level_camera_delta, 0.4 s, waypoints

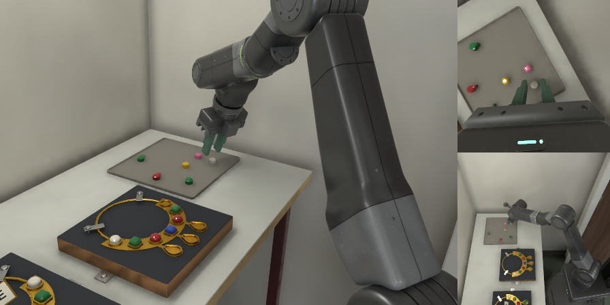R -19 442 987, -23 93 29, 78 0 62, 26. Base. Camera 1286, 2 42 91, 100 -5 0

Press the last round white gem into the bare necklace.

R500518499 B500500500
